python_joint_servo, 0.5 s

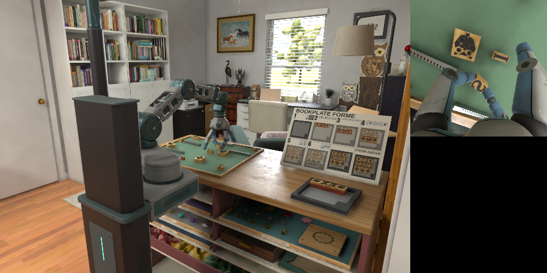R joints -70 74 52 59 0 69 -78, 626 115 43, 0 0 -100, 28 96 0, 30, tips 0 -24 157, 106 0 151, 0 25 158, -110 0 149. Torso joints 590. Base. Camera -655 -725 500, 78 57 -26, 59 -81 -1
arm.servo_j([-1.216, 1.295, 0.908, 1.032, 0.002, 1.200, -1.367])
arm.gripper.move(0.030)
arm.move_thumb(0.000, -0.024, 0.157)
arm.move_index(0.106, 0.000, 0.151)
arm.move_middle(0.000, 0.025, 0.158)
arm.move_ring(-0.110, 0.000, 0.149)
torso.move(0.590)
base.move(0.000, 0.000, 0.000)

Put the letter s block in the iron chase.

arm.servo_j([-1.236, 1.446, 0.791, 1.062, -0.005, 1.288, -1.343])
arm.gripper.move(0.015)
arm.move_thumb(0.000, -0.020, 0.156)
arm.move_middle(0.000, 0.017, 0.155)
arm.move_ring(-0.105, 0.000, 0.152)
torso.move(0.592)
